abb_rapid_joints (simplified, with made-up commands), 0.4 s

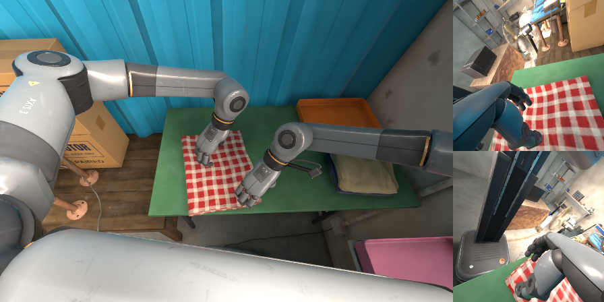R joints 61 58 -89 107 -71 57 92, 326 -56 70, 3 -4 -100, -72 70 -5, 54, tips 17 12 124, 27 82 125, 6 83 125, -16 82 121. L joints 74 44 -88 87 -88 93 16, 454 104 89, 16 -13 -98, 73 -65 20, 53, tips 17 -12 124, 27 -82 125, 6 -82 124, -16 -82 121. Torso joints 699. Base. Head 8 58. Camera 118 10 639, 53 7 -85, 14 -99 0
T_ROB_R: MoveAbsJ [61.5,57.6,-88.9,107.2,-70.8,57.4,91.6], v10, fine, tool0;
T_ROB_R: g_MoveTo 54.1;
T_ROB_R: Set_thumb [16.9,11.6,123.6];
T_ROB_R: Set_index [26.7,81.7,124.8];
T_ROB_R: Set_middle [5.6,82.6,124.8];
T_ROB_R: Set_ring [-15.8,82.3,121.2];
T_ROB_L: MoveAbsJ [74.1,44.1,-88.1,87.3,-87.9,93.4,16.4], v10, fine, tool0;
T_ROB_L: g_MoveTo 53.4;
T_ROB_L: Set_thumb [17.0,-11.7,123.7];
T_ROB_L: Set_index [26.7,-81.7,124.5];
T_ROB_L: Set_middle [5.6,-81.6,124.4];
T_ROB_L: Set_ring [-15.7,-81.5,121.3];
Set_torso [699.1];
Set_base [0.0,0.0,0.0];
Set_head [8.0,58.0];

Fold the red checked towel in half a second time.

T_ROB_R: MoveAbsJ [62.3,52.3,-89.1,101.6,-68.3,67.1,77.9], v60, fine, tool0;
T_ROB_R: g_MoveTo 54.4;
T_ROB_R: Set_thumb [17.0,11.1,123.5];
T_ROB_R: Set_index [26.8,81.7,124.8];
T_ROB_R: Set_middle [5.6,82.4,124.8];
T_ROB_R: Set_ring [-15.9,82.6,121.2];
T_ROB_L: MoveAbsJ [69.5,51.4,-87.7,99.5,-86.2,89.1,33.4], v200, fine, tool0;
T_ROB_L: g_MoveTo 54.1;
T_ROB_L: Set_thumb [17.0,-11.1,123.7];
T_ROB_L: Set_index [26.4,-82.0,124.5];
T_ROB_L: Set_middle [5.6,-81.8,124.4];
T_ROB_L: Set_ring [-15.3,-81.7,121.3];
